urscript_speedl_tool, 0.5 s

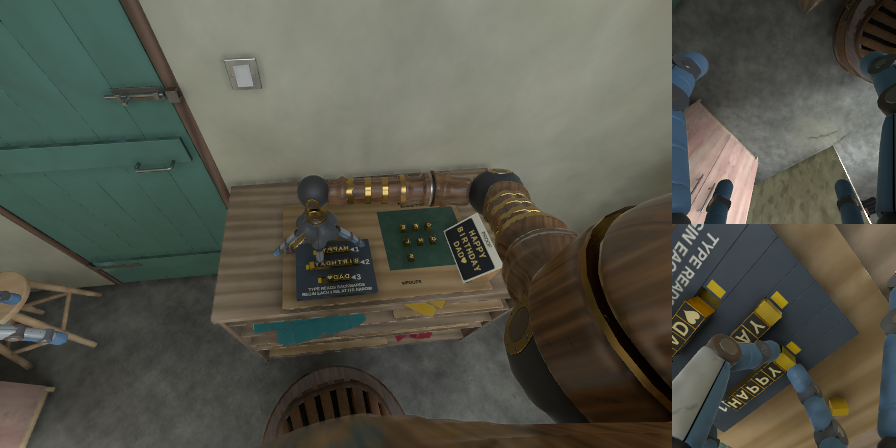R -53 797 453, 0 100 0, -11 0 99, 19, tips 0 -19 179, 137 0 166, 0 19 179, -138 0 164. L -623 547 91, 0 100 0, 96 0 28, 195, tips 0 110 179, 110 0 179, 0 -110 179, -110 0 179. Base. Head -16 55. Camera 847, 0 82 57, 100 0 0

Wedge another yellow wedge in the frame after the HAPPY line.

speedl(in_tool([0.000, 0.001, -0.012, 0.00, 0.00, 0.00]), a=5) # right
rq_move(221) # right
set_thumb([0.000, -0.010, 0.004]) # right
set_index([-0.009, 0.000, 0.009]) # right
set_middle([0.000, 0.011, 0.003]) # right
set_ring([0.000, 0.000, 0.002]) # right
speedl(in_tool([0.000, 0.000, 0.000, 0.00, 0.00, 0.00]), a=5) # left
rq_move(0) # left
set_thumb([0.000, 0.000, 0.000]) # left
set_index([0.000, 0.000, 0.000]) # left
set_middle([0.000, 0.000, 0.000]) # left
set_ring([0.000, 0.000, 0.000]) # left
set_base([0.000, 0.000, 0.000])
set_head([0.00, 0.00])
